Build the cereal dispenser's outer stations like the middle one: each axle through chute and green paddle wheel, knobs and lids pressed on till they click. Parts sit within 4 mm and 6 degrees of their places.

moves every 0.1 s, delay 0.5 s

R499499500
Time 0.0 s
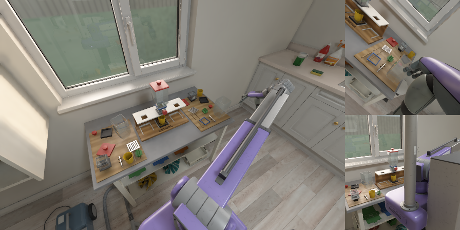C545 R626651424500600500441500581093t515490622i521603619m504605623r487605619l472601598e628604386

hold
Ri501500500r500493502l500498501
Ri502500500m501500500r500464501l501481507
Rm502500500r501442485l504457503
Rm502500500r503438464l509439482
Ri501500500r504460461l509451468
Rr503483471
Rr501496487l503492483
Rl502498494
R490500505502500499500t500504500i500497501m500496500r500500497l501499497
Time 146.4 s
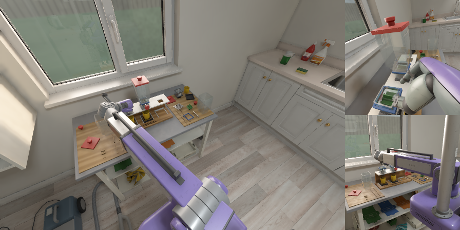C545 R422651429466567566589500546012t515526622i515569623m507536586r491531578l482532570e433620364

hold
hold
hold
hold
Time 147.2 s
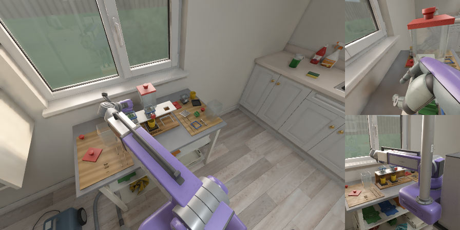C545 R421649425465567566589501546012t515526622i515569623m507536586r491531578l482532570e433618359

R494501500496492495500t500496500i500504500
R487503501492484490500t500492500i500508500
R478505500489476485500t500489500i500511500
R473506499489472484500
R468507497490469483500
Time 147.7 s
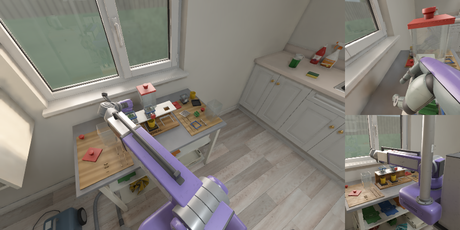C545 R421650426466567565589500546012t515526622i515569623m507536586r491531578l482532570e433619360

R465507495491468483500
R463507493493468484500
R461508492495468484500
R460509491497467485500
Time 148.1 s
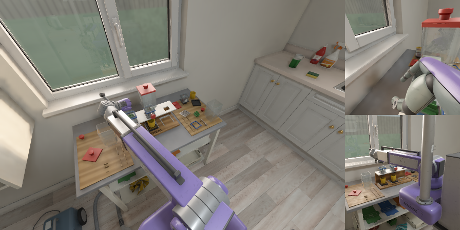C545 R416652425463577553579496561022t515519622i515576623m507536586r491531578l482532570e432617362

R459510490498466485500
R459510488500466486500
R459511488501466487500
R459512487502466487500
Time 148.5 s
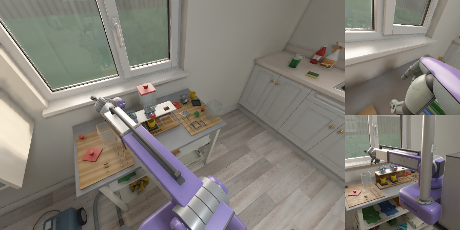C545 R401656422467591525541490591029t515515622i515581623m507536586r491531578l482532570e426615366

R459513488504466488500
R459514487506466488500
R459516487507466489500
R460518486508466489500
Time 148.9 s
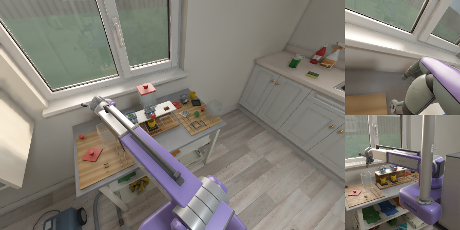C545 R387660419478597512501488599029t515515622i515581623m507536586r491531578l482532570e420616368

R461519486509466490500
R462521486510467491500
R462523487512467492500
R463526487513467492500
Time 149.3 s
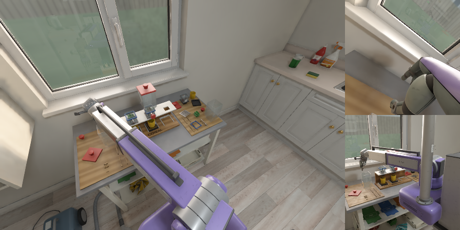C545 R369666413492599510450487585029t515515622i515581623m507536586r491531578l482532570e408620370

R465528487514467493500
R466532487516467493500
R468534488517468494500
R471537488518470495500
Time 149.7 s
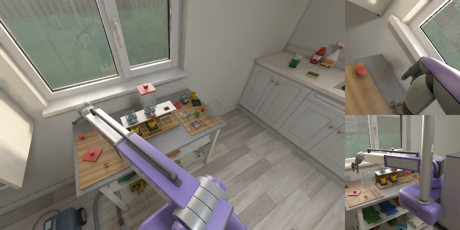C545 R360673409499598519419488558029t515515622i515581623m507536586r491531578l482532570e405626370

R474539489518472495500
R483536492513480497500
R492528495507488498500
R498515498
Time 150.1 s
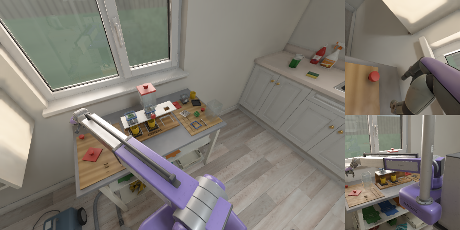C545 R346684405497593537402491515029t515515622i515581623m507536586r491531578l482532570e396636370

hold
hold
hold
hold
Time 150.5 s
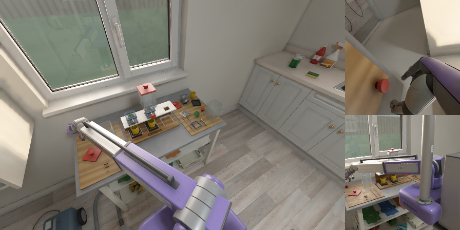C545 R335699402487583554402499478029t515515622i515581623m507536586r491531578l482532570e389650369

hold
hold
R502498499
hold
hold
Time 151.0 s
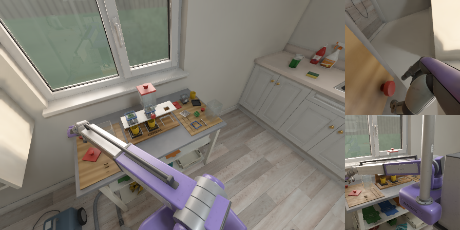C545 R334703401485582555403500474029t515515622i515581623m507536586r491531578l482532570e388654369

R501498500
hold
R501500500
R501507501500499500500
R501514501
R501516501
R502513501
R502508500
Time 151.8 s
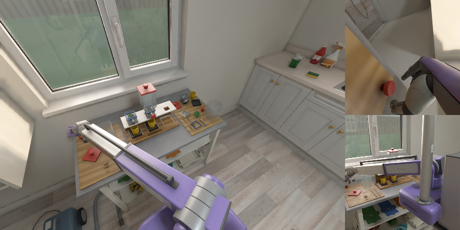C545 R334703401485582555403500474029t515515622i515581623m507536586r491531578l482532570e388654369

hold
hold
hold
Rt500503500i500495500
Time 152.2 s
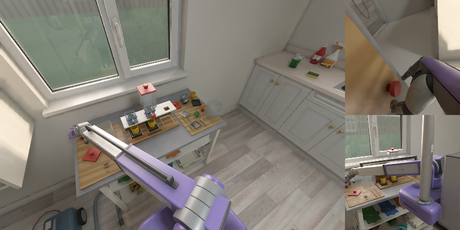C545 R334708401485582555404500474029t515515622i515581623m507536586r491531578l482532570e388659370

Rt500505500i500493500
Ri500494500
Rt500502500i500495500
Rt500501500i500496500
Ri500496500
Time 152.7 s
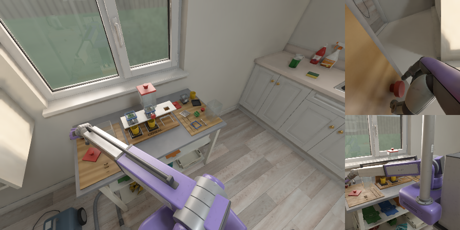C545 R334710401485582555404500474029t515515622i515580623m507536586r491531578l482532570e388660370

Rt500502500i500496500
Rt500504500i500496500
Rt500505500i500496500
Rt500501500
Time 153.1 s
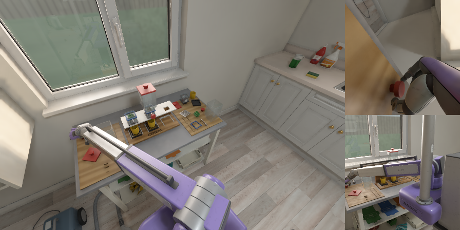C545 R334709401485582555404500474021t515519622i515573623m507536586r491531578l482532570e388660370

Rt501506499i501493499
Rt501513496i502486497m500498496r500499496l501500497
Rt502519495i503481496l502499496
Rm500498496r500499496
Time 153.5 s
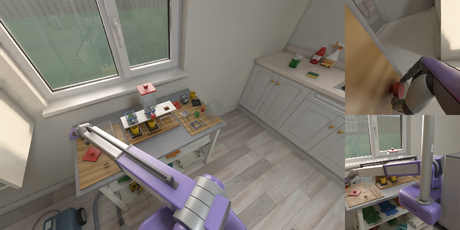C545 R334709401485582555404500474017t515521622i515569623m507536586r491531578l482532570e388660370

Rm500498496r500499496l502500496
R501499500t502518495m500498496r500499496l501499496
Rm500499496r500499496l501499496
Rm500499496r500499496l501499496
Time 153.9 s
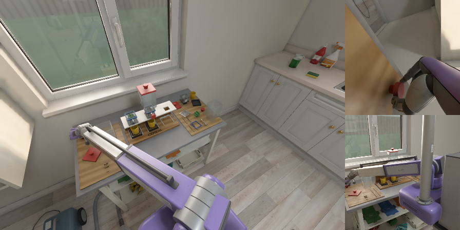C545 R334709401485582555404500474015t515522622i515567623m507535585r491531576l482532568e388660370

Rm500499496r500499496l501500497
R501497500m500499496r500499496l500500497
R501486500m500499496r500499496
R502473500
R505457498497505499500m500500497r500500496l500501499
R510448498494512498500
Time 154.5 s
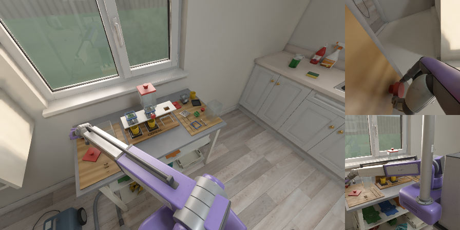C545 R334709401485582555404500474013t515522622i516567623m507533578r492529571l484530561e388660370

R517443498492519498500
R523443500492524498500m500501498r500501497
R530447503492528498500
R535451506494530499500
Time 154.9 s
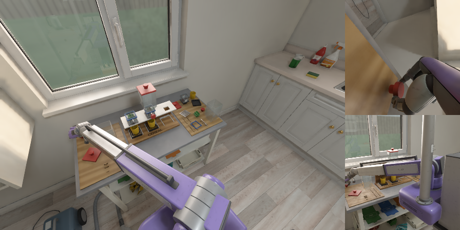C545 R334705401485582555404500474012t515522622i516567623m507532573r492528567l483530558e388656370

R541456508496532501500
R545460508498534502500
R549465508500535503500
R552468509502536505500
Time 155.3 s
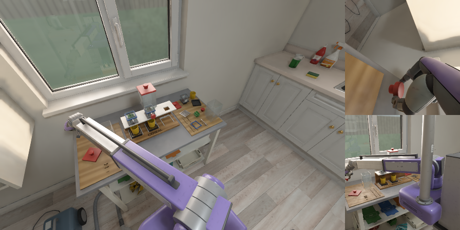C545 R342682401501588548400501500013t515522622i516567623m507532571r492529564l483531557e391631366

R554472509504535507500
R557476508506535508500
R558480506508534508500
R559482505510534510500
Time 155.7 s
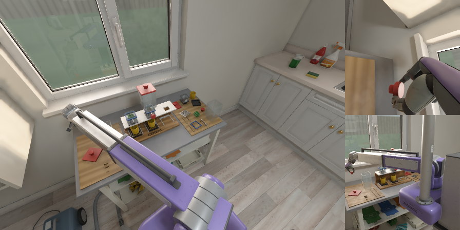C545 R356668403516591539407501536013t515522622i516567623m507533570r492529564l483531557e396620362

R560485504512532511500
R561487503514531511500
R562490500516530511500
R562493498518528512500
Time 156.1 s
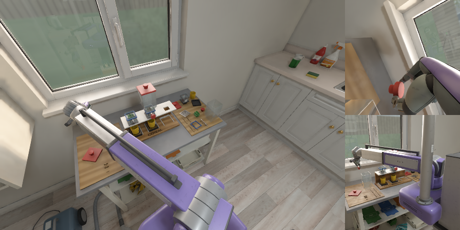C545 R376657406525591533433491574013t515522622i516567623m507533570r492529564l483531557e406613357

R563496495520526513500
R562498493522524513500
R561502489525522513500
R560506485527520512500
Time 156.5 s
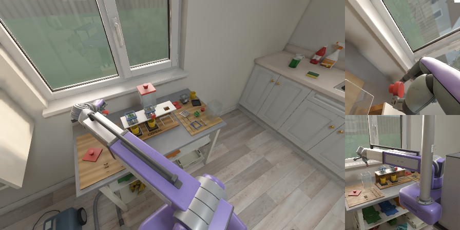C545 R399651408525590535473472592013t515522622i516567623m507533570r492529564l483531557e417613351

R557512481530516512500
R551517477532511511500
R538527472534504510500
R525536468534497510500
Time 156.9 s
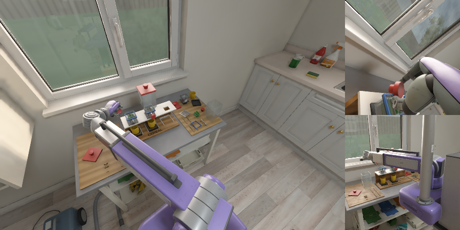C545 R417648408524584549513447584013t515522622i516567623m507533570r492529564l483531557e426620344

R508543468529490508500
R495542474522487506500
R488531491513490503500
R487517507506494501500
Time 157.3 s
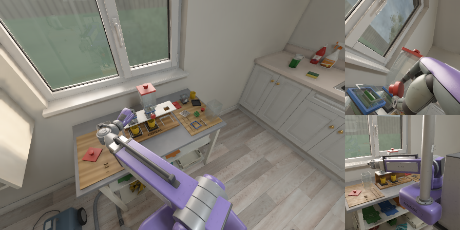C545 R439650402524564573539425553013t515522622i516567623m507533570r492529564l483531557e439636334

R492506512t503518495
hold
hold
hold
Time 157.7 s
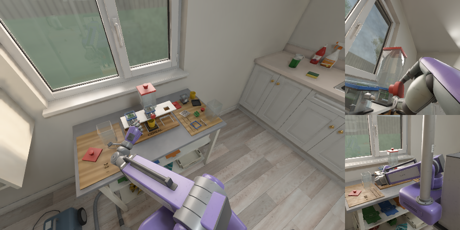C545 R444666392509532594545414525013t515522622i516567623m507533570r492529564l483531557e449665324

hold
R501501500
hold
R501501500
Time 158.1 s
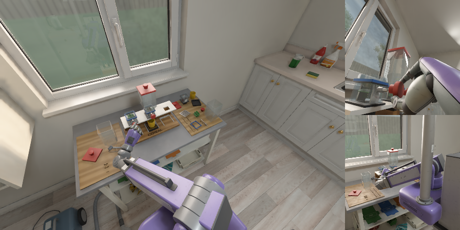C545 R439667393505527596545413522013t516522622i516567623m507533570r492529564l483531557e446668325

hold
hold
hold
R501500503499500500500
R500501505
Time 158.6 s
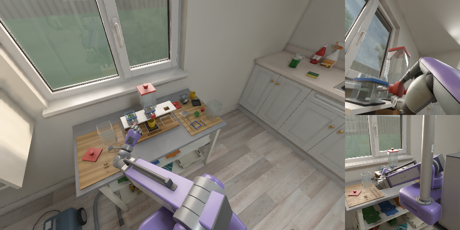C545 R439668393505527596545413522013t516522622i516567623m507533570r492529564l483531557e446668326

R500501504499501500500
hold
hold
hold
R500499501
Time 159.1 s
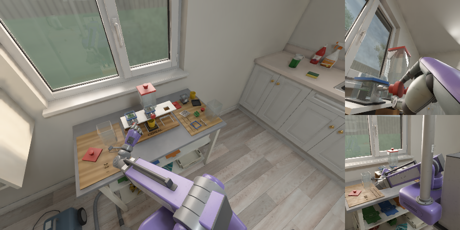C545 R439668394505528596545414523013t516522622i516567623m507533570r492529564l483531557e446668326

R499499502500499499500
R499499503
R499499503
R499499503
R500499503
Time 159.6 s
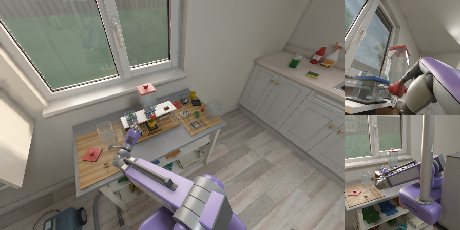C545 R439668394506528596545414523013t516522622i516567623m507533570r492529564l483531557e445668327

R500499503
R500499503
R500500503t501518495
hold
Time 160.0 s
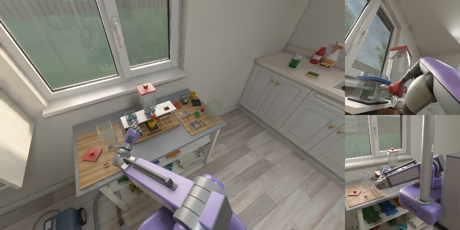C545 R438668395505528596544413523013t516522622i516567623m507533570r492529564l483531557e445668327

hold
R501499500
hold
hold
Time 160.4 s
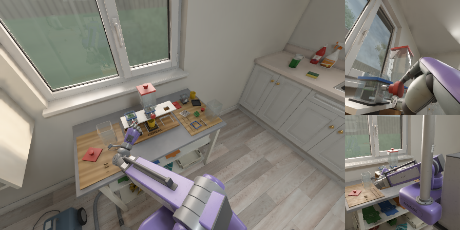C545 R437668396505528596544413523013t516522622i516567623m507533570r492529564l483531557e444668328

hold
R500500501
R500500502
R499500503
R499499504499501500500
R499499504
R499499504
R499500503
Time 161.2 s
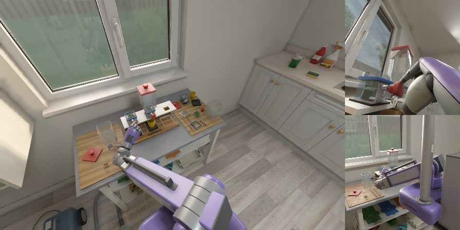C545 R437668397505528596544413523013t516522622i516567623m507533570r492529564l483531557e444668329

hold
hold
R501500500t501513497i501486497r500500499
R502500498501499500500t500505499i500495499l501500500
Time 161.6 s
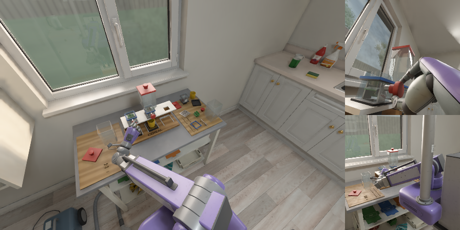C545 R436668398506529596544413524013t516522622i516567623m507533570r492529564l483531557e443668330

Rt500499500i500501500r499500500l499500500
R502500499500500500500r499500500l499500500
Rt500499500i501500500r500500499l500500501
Rt500499500i500501500r501500500l501500500
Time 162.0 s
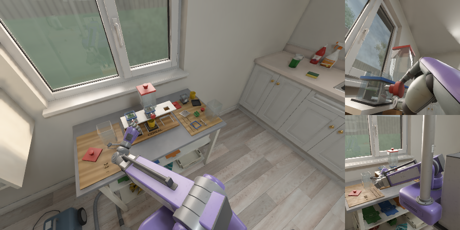C545 R437672400506529596544413524013t515523622i516567623m507533570r492529564l483531557e443671332

Rt500497500i500503500
R501499499t500494500i500509500m500500504r500500503l500500502
R505499493t500492500i500511500m500501506r499499506l501499506
R508499487t500495500i500508500m500502511r499501509l500501510
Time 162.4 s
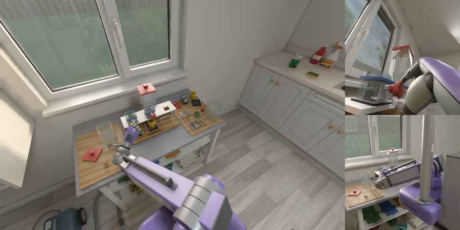C545 R436668398506528596544413523015t515521622i516569623m507533570r492529564l482531556e443668330

R510499484t499498500i499503500r499501504l500501509
R509499485t499501500m499502508r499503506
R507499490t500502500m499502506r499502504
Rr500501503l500501502
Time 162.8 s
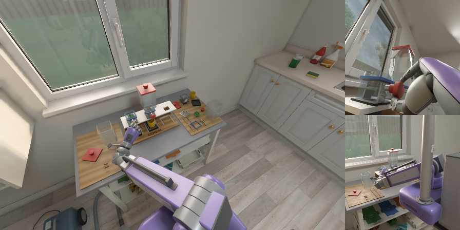C545 R436668398506529596544413523022t515517622i516575623m507533572r493529565l482531557e443668330

Rr500500502l500501502
Rm500500502r500500502l500501502
Rm500500501
Rt500499500i500501500m500501502
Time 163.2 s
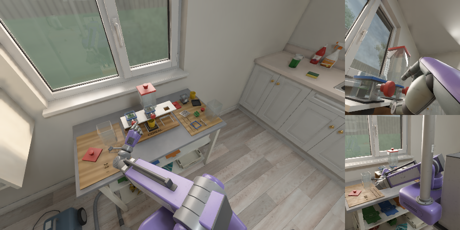C545 R440668392506529596544413523029t515514622i515580623m506535583r491531574l482531566e446668325

Rt500494501i502507499m499506511l500500501
Rt500485501i503515498m499522527
Rt500479500i506520496m499552534
Rt500481499i505517496m501560524l500500501
Ri505510498m501544510
Rm501524500
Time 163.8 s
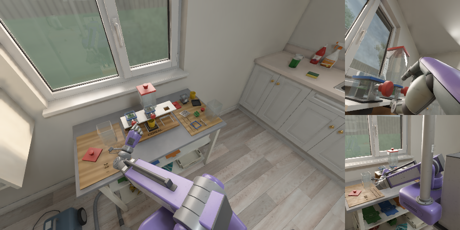C545 R440668391506529596544413523028t515515622i515580623m506536587r491531578l482532569e447668324

Ri502501500
hold
R497497501495502499500
R490491503486506498500
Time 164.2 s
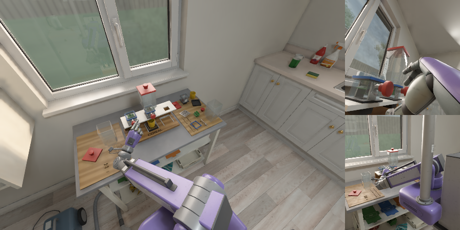C545 R440668391506529596544413523080t515495623i520600620m505581622r491531578l482532570e447668324

R481485505477507497500
R473482507471506496500
R466482508468501495500
R461483508467497495500
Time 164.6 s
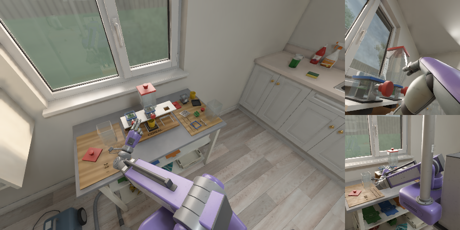C545 R440668391506529596544413523093t515490622i524604619m506605623r491531578l481532570e447668324

R458484507468492495500
R456485506469487496500
R456487506470483496500
R456489505472479496500
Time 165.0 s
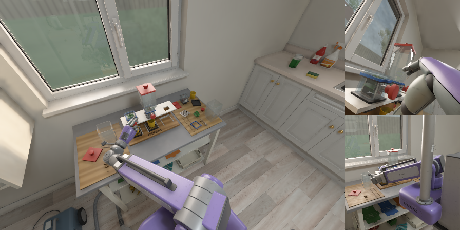C545 R434665393514552584543420542093t515490622i524604619m506605622r491531578l481532570e438654325

R459492504475477496500
R461494503477474497500
R466498503480473498500
R470503503482471499500
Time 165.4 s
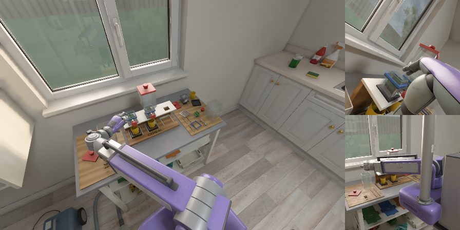C545 R422661394514582556533443575093t515490622i524604619m506605622r491531578l481532570e431633331

R475509503484470500500
R481515503486470501500
R488519503489475502500
R495523503493484502500
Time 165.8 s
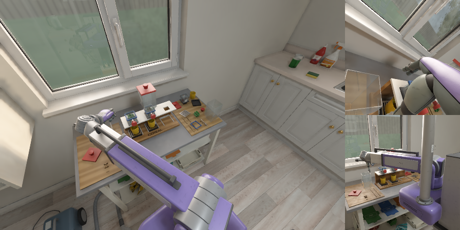C545 R404658394507596526505473596093t515490622i524604619m506605622r491531578l481532570e425617340

R500519501497493502500
R502511500
Rl501500501
R502500500500500500500
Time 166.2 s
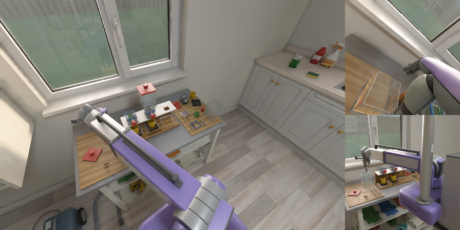C545 R392662394502600504462497592093t515490622i524604619m506605622r491531578l481532570e426614354

hold
hold
hold
hold
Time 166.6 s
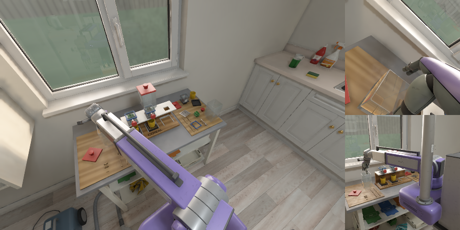C545 R386667395499600500453500588093t515490622i524604619m506605622r491531578l481532570e423617356

hold
hold
R502498500
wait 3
R501508500
R501517500
R501520500
R501516500
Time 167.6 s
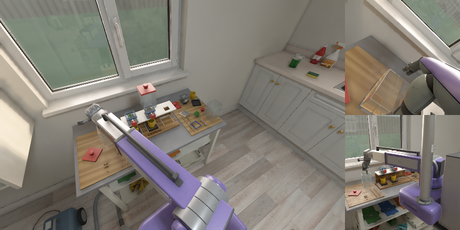C545 R387667395500600500453500588093t515490622i524604619m506605622r491531579l482532570e423617356

R502509500
hold
hold
R501499499
hold
